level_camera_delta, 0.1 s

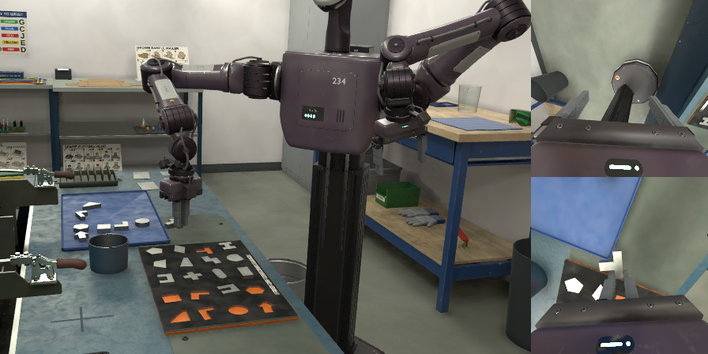R -206 557 1583, -1 100 0, 70 0 72, 13. L 349 340 1468, 17 96 21, -91 23 -34, 110. Base. Camera 621, 1 26 97, 100 -4 0

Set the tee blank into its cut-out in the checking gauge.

R534500468499519499487 L500501500500500500500 B500500500
